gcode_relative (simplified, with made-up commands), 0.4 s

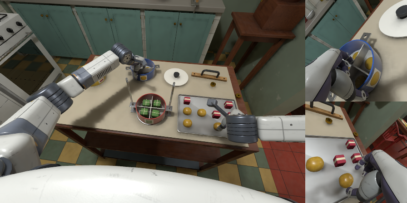R 395 -265 76, 10 4 -99, 72 -69 4, 31, tips 15 15 124, 15 79 126, 6 44 74, -10 41 66, -22 39 60. L 690 155 46, 0 0 -100, -94 35 0, 48, tips 15 -4 125, 15 -89 126, 6 -44 68, -10 -40 61, -21 -41 54. Base. Head 7 56. Camera 121 8 601, 56 7 -83, 13 -99 0

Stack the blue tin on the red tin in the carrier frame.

T1 G91 G1 X0.0 Y0.0 Z0.0 A0.0 B0.0 C0.0 S31.2
T2 G91 G1 X0.0 Y-0.1 Z27.4 A0.0 B0.0 C0.0 S33.0
T2 M100 (middle) 0.0 0.0 -1.4
T2 M100 (ring) 0.1 -0.5 -1.2
T2 M100 (little) -0.3 0.1 -1.1
